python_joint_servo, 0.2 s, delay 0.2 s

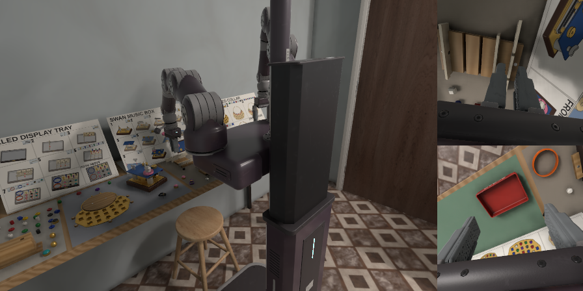R joints 35 12 21 121 0 25 -18, 306 -362 176, 1 -1 -100, 30 95 0, 94. L joints -15 66 8 57 1 50 -75, 575 51 59, -2 0 -100, 100 0 -2, 16. Torso joints 788. Base. Camera -462 536 497, 74 -56 -36, -62 -78 -7
right.servo_j([0.617, 0.210, 0.368, 2.120, 0.000, 0.433, -0.314])
right.gripper.move(0.094)
left.servo_j([-0.259, 1.151, 0.145, 0.990, 0.011, 0.868, -1.315])
left.gripper.move(0.016)
torso.move(0.788)
base.move(0.000, 0.000, 0.000)

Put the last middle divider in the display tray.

right.servo_j([0.617, 0.211, 0.368, 2.119, -0.001, 0.434, -0.312])
left.servo_j([-0.259, 1.172, 0.148, 0.976, 0.007, 0.852, -1.313])
